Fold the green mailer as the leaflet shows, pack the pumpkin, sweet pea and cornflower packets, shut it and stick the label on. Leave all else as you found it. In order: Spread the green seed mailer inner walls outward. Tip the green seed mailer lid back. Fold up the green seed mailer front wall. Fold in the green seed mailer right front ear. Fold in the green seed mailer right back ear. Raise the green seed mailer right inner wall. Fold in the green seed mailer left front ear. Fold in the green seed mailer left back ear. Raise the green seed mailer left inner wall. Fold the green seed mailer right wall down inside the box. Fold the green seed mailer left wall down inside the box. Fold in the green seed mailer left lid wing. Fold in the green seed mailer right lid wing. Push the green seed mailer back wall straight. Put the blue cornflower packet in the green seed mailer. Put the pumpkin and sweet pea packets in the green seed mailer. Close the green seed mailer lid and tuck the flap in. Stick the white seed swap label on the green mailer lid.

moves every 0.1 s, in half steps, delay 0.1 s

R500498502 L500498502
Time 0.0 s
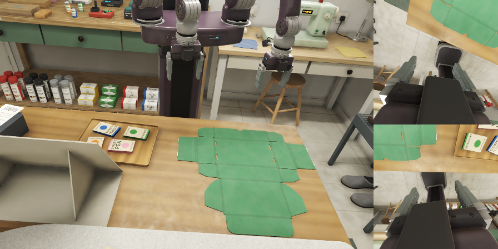C539 R504614462499600501402499481094e487494489 L589624474500600500402500481094e577503500

R498504501 L498504501
R498518501e500520498 L498518501e500520498
R500534502e500536500 L500534502e500536500
R500542502e500544500 L500542502e500544502
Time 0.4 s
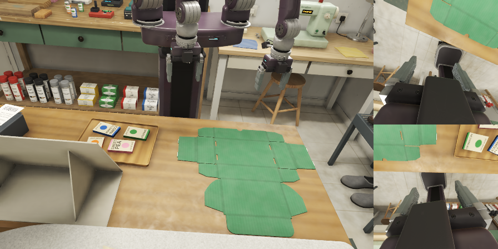C539 R503617462499600501402499481094e487496488 L589627474500600501402500481094e577504499

R498540501e500542502 L498538501e500540502
R498530501e497534503 L498528501e497532503
R500514502e497518503 L500514502
Re500504500 L500502502
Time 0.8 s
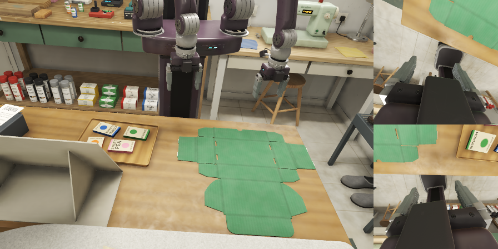C539 R504625461499600501402499481094e487505489 L589635474500600501402500481094e577513500

hold
hold
hold
R495502487498492500496 L497500487499508498495
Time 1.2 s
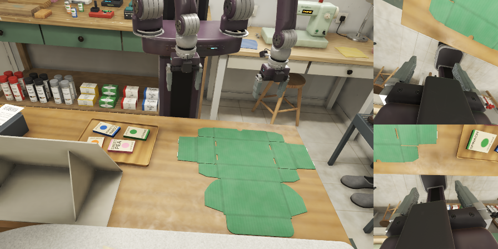C539 R504625462499600501402499481094e487505489 L589635474500600501402500481094e577514500

R493504470498482501487 L497500470499518498487
R491508451497474503500 L497502452499528498500
R490512436495466503492 L497504440497534497491
R488514429495464503500 L498504438497536495500
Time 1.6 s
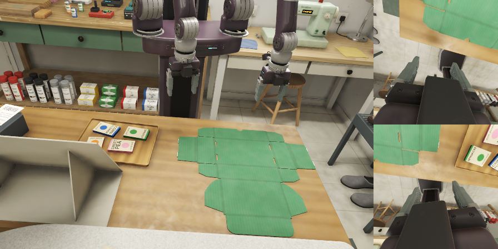C539 R502626453498600499406498466073e487507485 L589635466501600500400501496072e576515497

R487512431495462503491 L498502436495538495492
R487510431493462503500 L496502437495538495500
R487510431493462503492 L496502437495536495491
R490512430493462503500 L496502437497536497500
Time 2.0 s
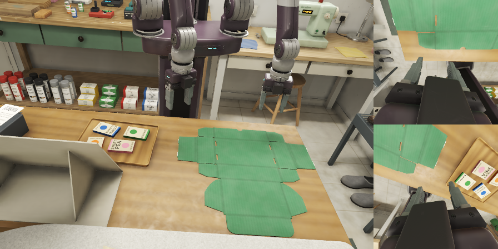C539 R500630438497600496419495441056e486513477 L589636452504600496403505524055e574519490

R490512430493462503491 L496504436497538497492
R490512430493464503500 L496504436495538495500
R490512430493464503491 L498502436495538495492
R490512430493462503500 L496502437495536495500
